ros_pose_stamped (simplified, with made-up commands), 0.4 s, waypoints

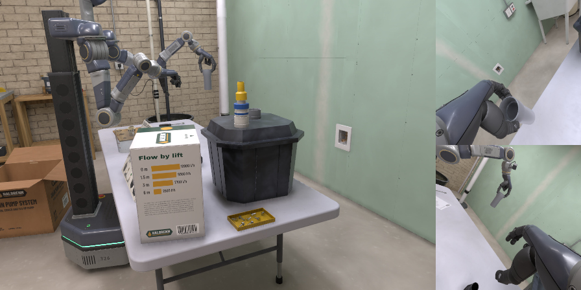R 421 -140 935, 30 29 -91, 66 63 42, 67, tips 15 6 125, 24 88 125, 7 87 125, -10 40 66, -21 39 59. L 649 265 997, 0 0 -100, -99 16 0, 48, tips 15 -15 124, 24 -77 125, 7 -78 125, -10 -42 56, -22 -41 51. Base. Camera 396 -1776 1107, 14 95 -28, 99 -16 -4
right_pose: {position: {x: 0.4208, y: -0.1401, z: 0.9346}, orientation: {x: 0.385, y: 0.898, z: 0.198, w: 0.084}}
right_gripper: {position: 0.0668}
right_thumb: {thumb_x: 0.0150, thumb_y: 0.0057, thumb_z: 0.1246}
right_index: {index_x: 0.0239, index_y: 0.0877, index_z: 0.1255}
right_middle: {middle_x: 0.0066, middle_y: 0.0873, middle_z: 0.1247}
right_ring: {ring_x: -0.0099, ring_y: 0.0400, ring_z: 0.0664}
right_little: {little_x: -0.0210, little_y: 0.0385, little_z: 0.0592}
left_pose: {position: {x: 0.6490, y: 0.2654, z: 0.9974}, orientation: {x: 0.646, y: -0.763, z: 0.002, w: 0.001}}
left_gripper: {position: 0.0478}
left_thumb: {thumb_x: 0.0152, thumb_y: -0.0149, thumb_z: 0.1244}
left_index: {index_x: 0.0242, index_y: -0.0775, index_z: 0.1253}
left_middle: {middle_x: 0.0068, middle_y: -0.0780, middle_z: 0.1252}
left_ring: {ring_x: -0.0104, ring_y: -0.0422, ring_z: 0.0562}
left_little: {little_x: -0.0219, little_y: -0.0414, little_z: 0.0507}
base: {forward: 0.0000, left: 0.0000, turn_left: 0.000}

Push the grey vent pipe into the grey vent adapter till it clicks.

right_pose: {position: {x: 0.4199, y: -0.1399, z: 0.9350}, orientation: {x: 0.386, y: 0.898, z: 0.194, w: 0.083}}
right_gripper: {position: 0.0670}
right_thumb: {thumb_x: 0.0159, thumb_y: 0.0049, thumb_z: 0.1238}
right_index: {index_x: 0.0239, index_y: 0.0874, index_z: 0.1260}
right_middle: {middle_x: 0.0061, middle_y: 0.0872, middle_z: 0.1244}
right_ring: {ring_x: -0.0100, ring_y: 0.0400, ring_z: 0.0662}
right_little: {little_x: -0.0207, little_y: 0.0386, little_z: 0.0592}
left_pose: {position: {x: 0.6480, y: 0.2655, z: 0.9982}, orientation: {x: 0.647, y: -0.762, z: -0.001, w: -0.001}}
left_gripper: {position: 0.0332}
left_thumb: {thumb_x: 0.0190, thumb_y: -0.0578, thumb_z: 0.1101}
left_index: {index_x: 0.0216, index_y: -0.0558, index_z: 0.1202}
left_middle: {middle_x: 0.0060, middle_y: -0.0551, middle_z: 0.1173}
left_ring: {ring_x: -0.0097, ring_y: -0.0416, ring_z: 0.0567}
left_little: {little_x: -0.0212, little_y: -0.0406, little_z: 0.0511}
base: {forward: 0.0385, left: -0.1135, turn_left: -0.172}
